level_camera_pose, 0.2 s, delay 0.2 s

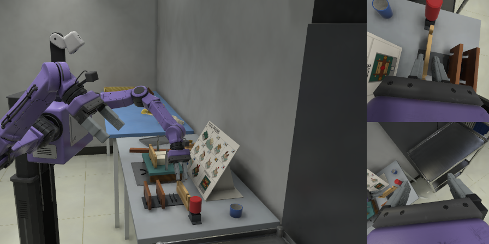R -189 281 877, 73 67 -13, -21 4 -98, 94. L 16 640 1350, 17 80 -58, -96 0 -28, 25. Base. Camera 1526, 1 27 96, 100 -3 0
R453570469573567487479504402094 L504660588517580442404500472025 B500500500

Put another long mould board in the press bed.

L506668582
